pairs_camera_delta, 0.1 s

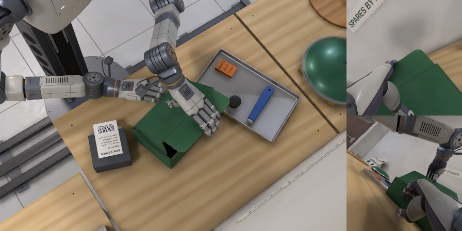R -51 -74 1311, 74 31 60, 67 -19 -72, 32, tips 15 23 125, 21 71 125, 4 70 125, -12 67 121, -26 69 109. L 45 14 1140, 6 52 85, -74 -54 39, 96, tips 15 37 106, 22 -135 102, 4 -130 108, -12 -134 102, -31 -127 80. Base. Camera 1238, 5 -35 -94

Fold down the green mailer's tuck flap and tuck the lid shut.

R: position x=+5 y=+5 z=+0 rotation rx=+0.3 ry=-0.5 rz=+0.0 grip=+1 thumb thumb_x=+0 thumb_y=+0 thumb_z=+0 index index_x=+0 index_y=+0 index_z=+0 middle middle_x=+0 middle_y=+0 middle_z=+0 ring ring_x=-1 ring_y=+5 ring_z=+1 little little_x=-3 little_y=+6 little_z=+1 | L: position x=-11 y=-4 z=+18 rotation rx=+7.1 ry=-8.2 rz=+3.4 thumb thumb_x=+0 thumb_y=+0 thumb_z=+1 index index_x=-2 index_y=+10 index_z=+8 middle middle_x=+0 middle_y=+0 middle_z=+0 ring ring_x=+0 ring_y=+5 ring_z=+3 little little_x=+1 little_y=+5 little_z=+6
